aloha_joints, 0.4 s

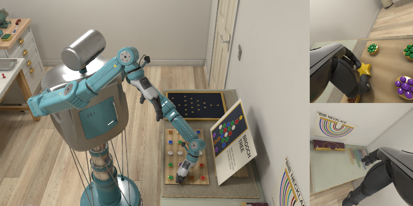R joints 122 -16 -54 37 55 -106 46, 505 56 621, 0 0 -100, 100 0 0, 96, tips 15 -12 123, 21 106 124, 4 106 125. L joints 44 22 -32 44 75 -69 -82, 524 231 16, 0 0 -100, -26 97 0, 9, tips 17 -30 107, 18 -63 108, 6 -44 64. Torso joints 457. Base. Camera 1201 -436 1386, -61 45 -65, 61 79 -3
[0.772, 0.382, -0.561, 0.762, 1.304, -1.203, -1.429, 0.09, 0.017, -0.030, 0.107, 0.018, -0.063, 0.108, 0.006, -0.044, 0.064, 2.129, -0.271, -0.945, 0.653, 0.955, -1.852, 0.797, 1.00, 0.015, -0.012, 0.123, 0.021, 0.106, 0.124, 0.004, 0.106, 0.125, 0.457, 0.000, 0.000, 0.000]

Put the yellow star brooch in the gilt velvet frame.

[0.757, 0.428, -0.556, 0.904, 1.296, -1.251, -1.327, 0.00, 0.018, -0.034, 0.104, 0.019, -0.057, 0.105, 0.006, -0.045, 0.063, 2.129, -0.271, -0.945, 0.653, 0.955, -1.852, 0.797, 1.00, 0.015, -0.012, 0.123, 0.021, 0.106, 0.124, 0.004, 0.106, 0.125, 0.457, 0.000, 0.000, 0.000]
